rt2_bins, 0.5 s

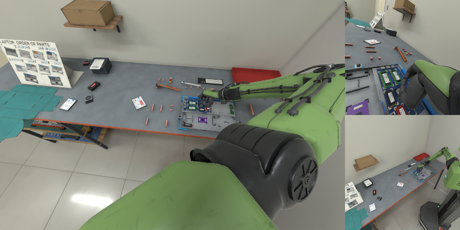R 390 -436 37, 8 28 -96, 99 9 10, 0, tips 18 39 106, 20 51 107, 7 44 68, -10 42 61. Base. Camera 108 -37 647, 44 -27 -86, -53 -85 0

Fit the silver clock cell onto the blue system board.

0 129 128 124 101 133 128 226 128 117 130 126 140 129 128 128 133 128 127 132 128 128 128
